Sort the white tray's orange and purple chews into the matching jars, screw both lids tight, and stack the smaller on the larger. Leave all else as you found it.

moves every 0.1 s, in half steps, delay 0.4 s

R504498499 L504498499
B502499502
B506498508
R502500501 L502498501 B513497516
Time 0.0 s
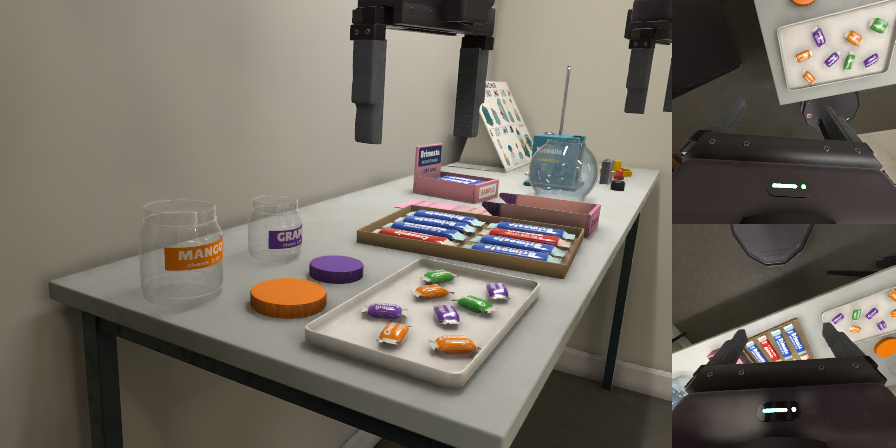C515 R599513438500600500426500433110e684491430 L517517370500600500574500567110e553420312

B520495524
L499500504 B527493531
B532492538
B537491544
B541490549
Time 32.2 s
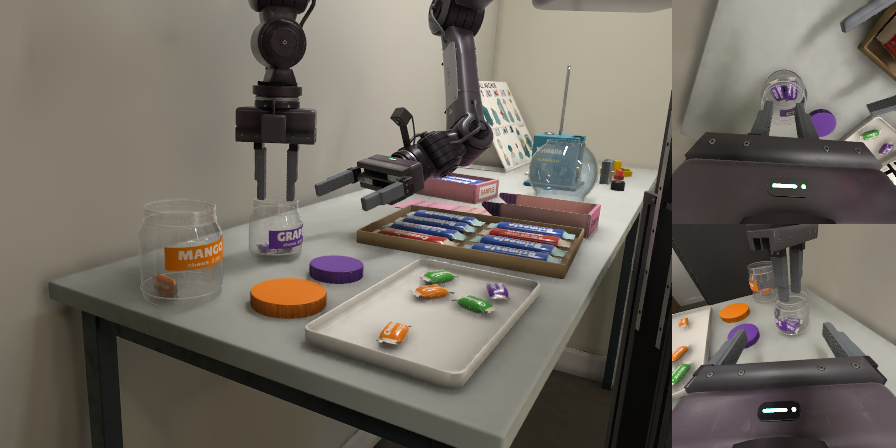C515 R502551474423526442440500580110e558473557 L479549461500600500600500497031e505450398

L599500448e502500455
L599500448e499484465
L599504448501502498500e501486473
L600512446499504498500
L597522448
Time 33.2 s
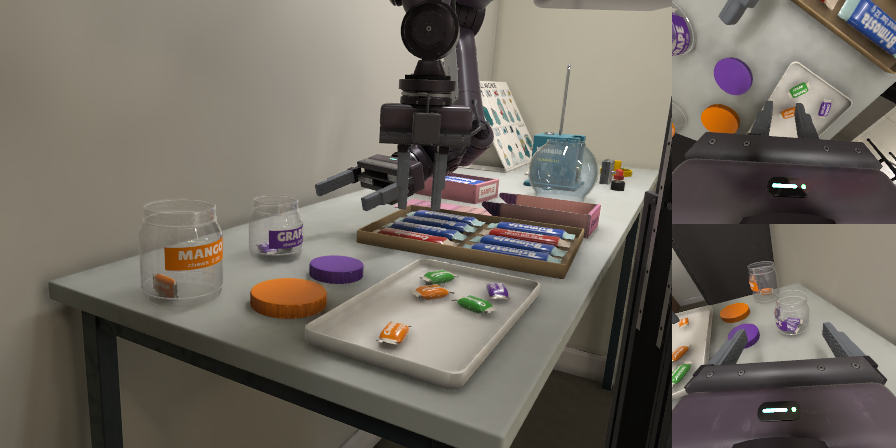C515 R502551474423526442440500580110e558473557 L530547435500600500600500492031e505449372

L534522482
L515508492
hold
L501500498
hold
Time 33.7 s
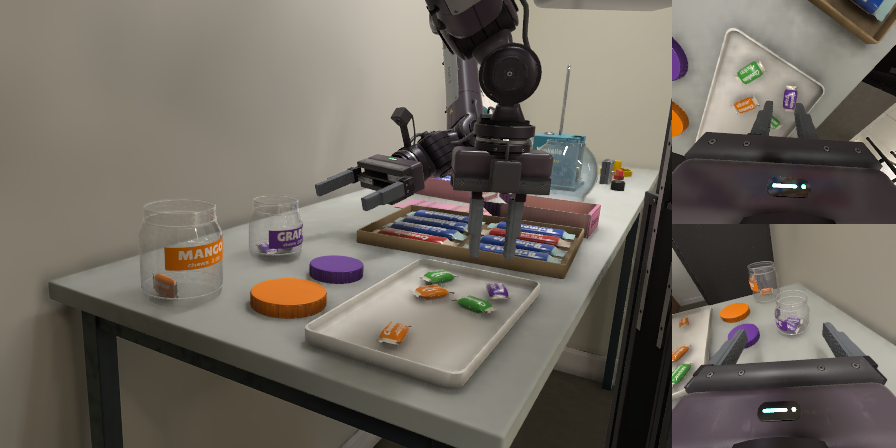C515 R502551474423526442440500580110e558473557 L550559424500600500600500490031e509461369

hold
hold
L501520498500502500500
L501540498
L502544499
L502536499
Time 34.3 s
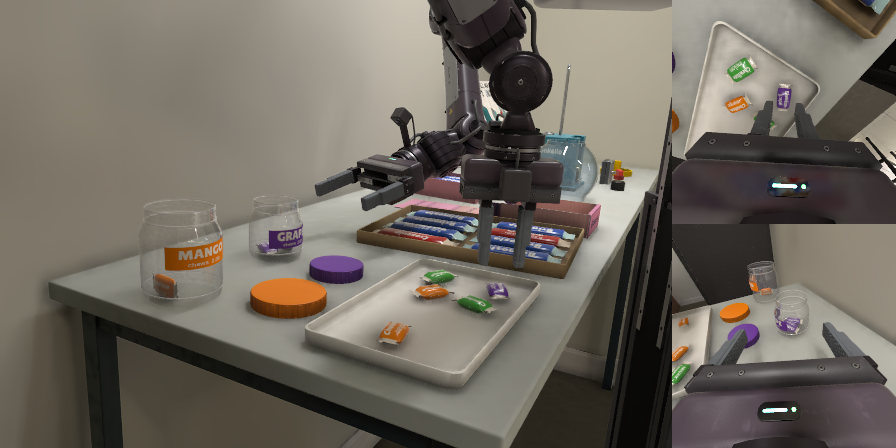C515 R502551474423526442440500580110e558473557 L552560423500600500600500490031e510463368

L502520499502502501500
L502506499
L501500498500500500500
hold
hold
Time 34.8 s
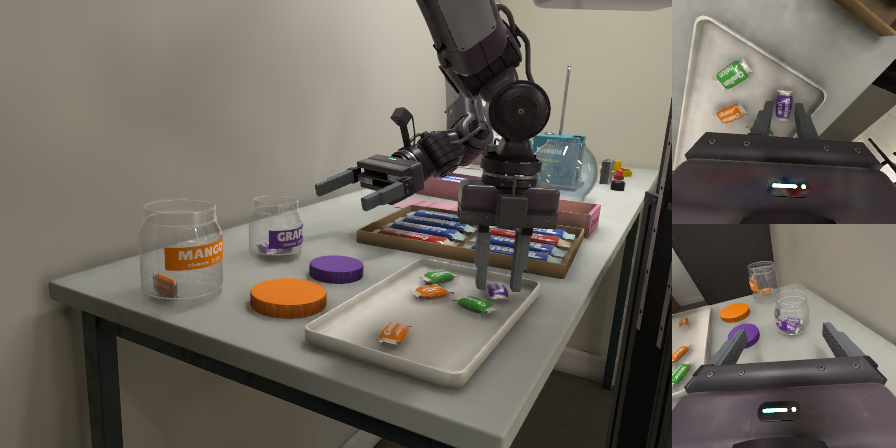C515 R502551474423526442440500580110e558473557 L552569423500600500599500489031e511467368

L502498501500500500490
hold
L502500499
hold
L501496498
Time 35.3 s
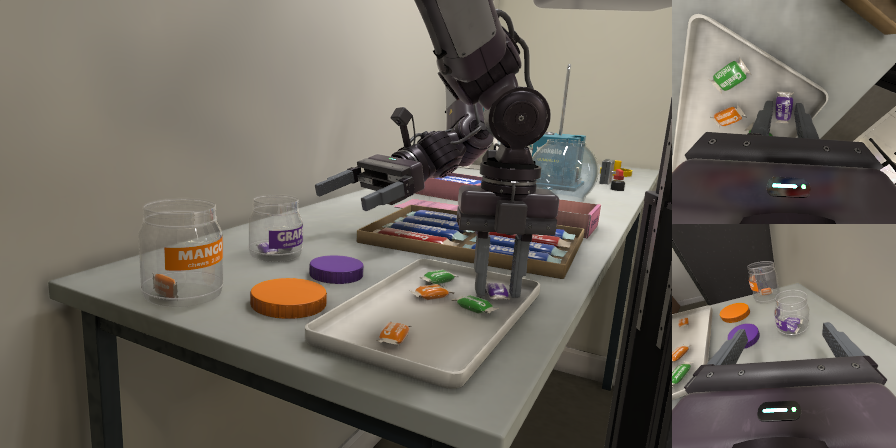C515 R502551474423526442440500580110e558473557 L552570423500600500599500489031e512467368

L501474498e492484500
L498448501e485470500
L478430511500506500500e481456503
L454424525500512500500e478444506
L432432535500516500500e479440509
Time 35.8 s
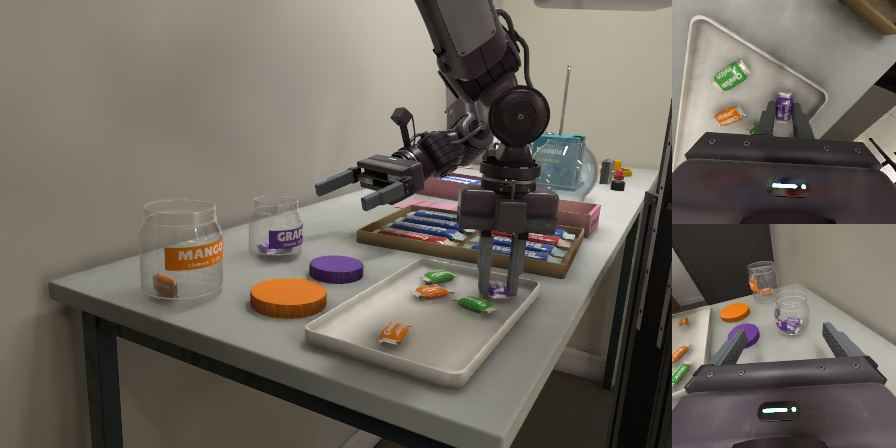C515 R502551474423526442440500580110e558473557 L552569423500600500599500489023e512467368

L420444540500520500500
L413460545500520500500
L408472547500520500500
L406484549499520502500
L404492548499520502500
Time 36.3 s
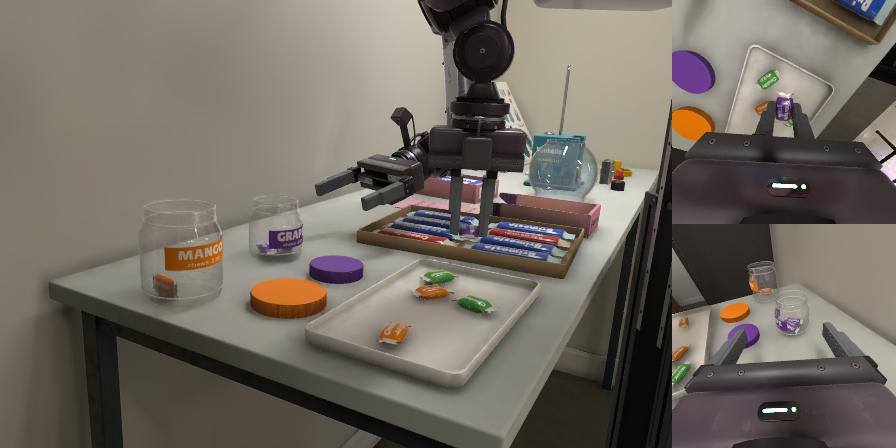C515 R502551474423526442440500580110e558473557 L540551429500600500598500479023e507455370

L406498549500520500500e493480540
L405498551502518501500e494480544
L404498548501518502500
L404498548501520502500
L406498547500520500500
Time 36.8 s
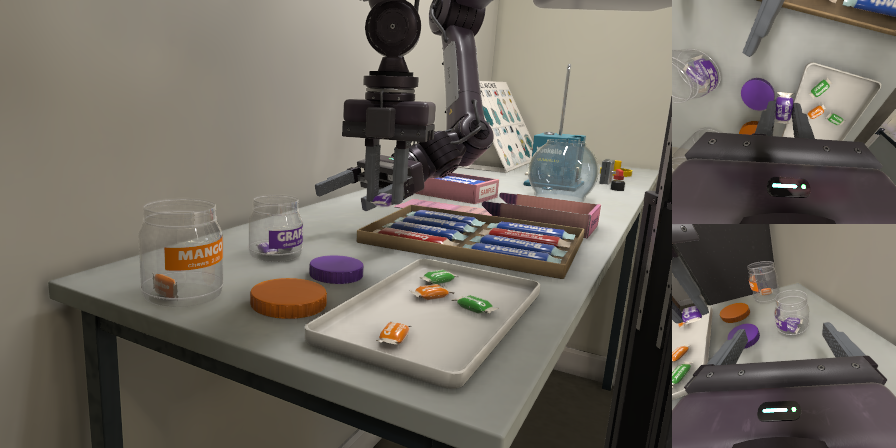C515 R502551474423526442440500580110e558473557 L514546443501600499592499461023e504446376

L411498546500518500500
L430498537501514502500
L452498524501510502500
L477498508
L494498500
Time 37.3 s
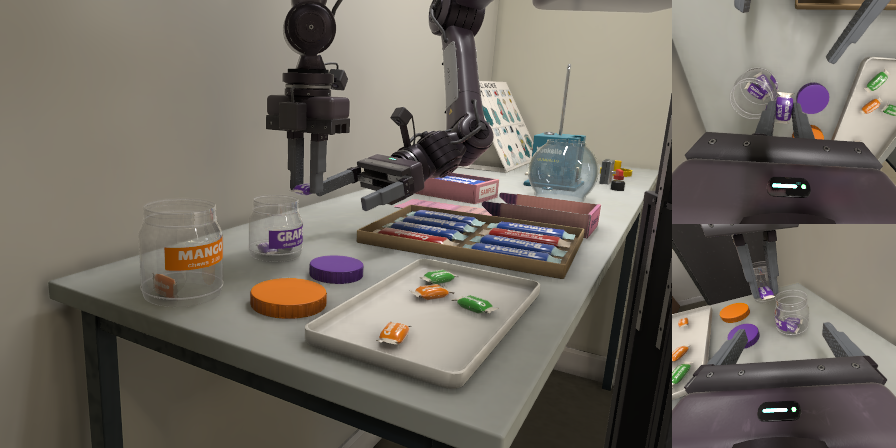C515 R502551474423526442440500580110e558473557 L487546457501600499583499444023e503443391

hold
hold
hold
hold
L503500497
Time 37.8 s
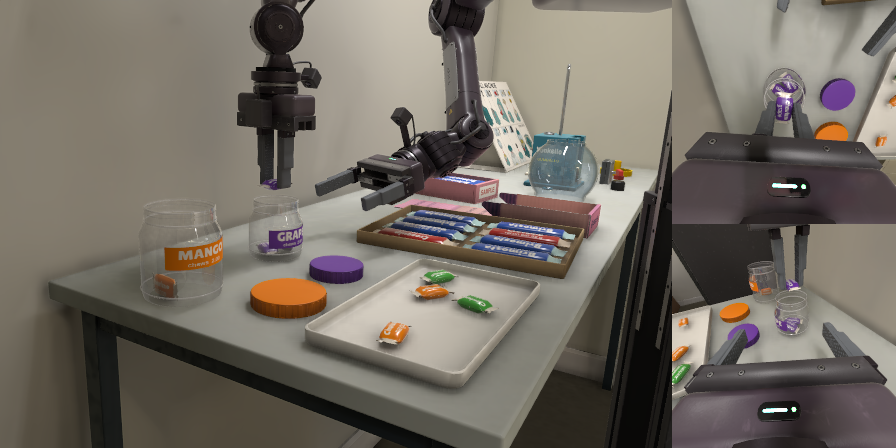C515 R502551474423526442440500580110e558473557 L478545462500600500580500440023e505443400

hold
L503500497
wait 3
L502520499
L502540499
L505546497
L502538499
L502522499
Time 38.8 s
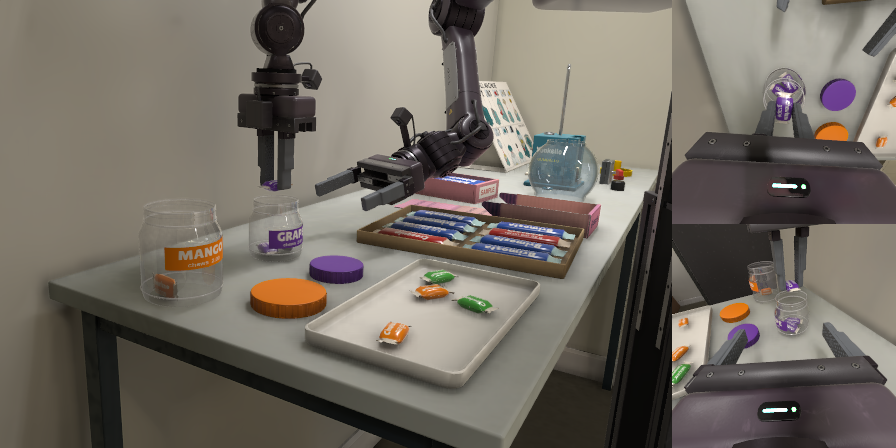C515 R502551474423526442440500580110e558473557 L478546461500600500580500440023e505444400

hold
hold
hold
hold
hold
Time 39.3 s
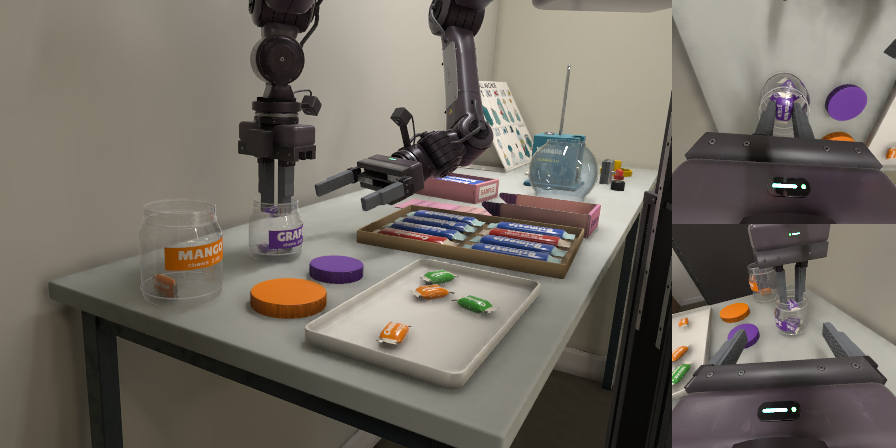C515 R502551474423526442440500580110e558473557 L478556462500600500580500440023e507450403

hold
hold
hold
L503498497500500500508
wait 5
L502484499
L502460499e495472496
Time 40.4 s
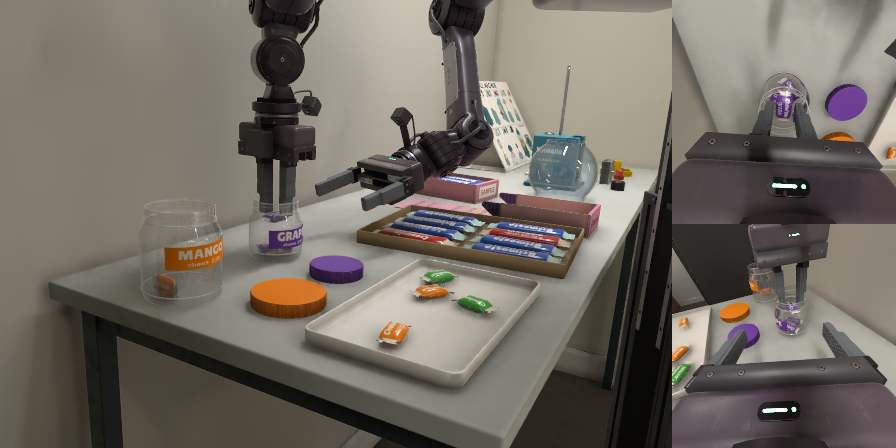C515 R502551474423526442440500580110e558473557 L478556462500600500580500440031e507450403

L514448487500504500500
L538450467500510500500
L561464450500516500500
L575482438500520500500
L583496433500522500500
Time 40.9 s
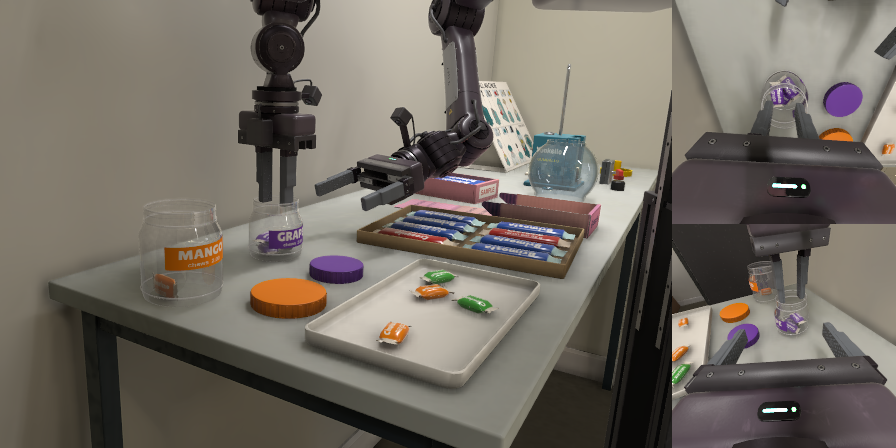C515 R502551474423526442440500580110e558473557 L478550462500600500579500439031e506447402

L584500434500524500500e499486435
L586506435501524498500e502492447
L584514434499524498500e504498449
L582526435500524500500e506508456
L580536437500522500500
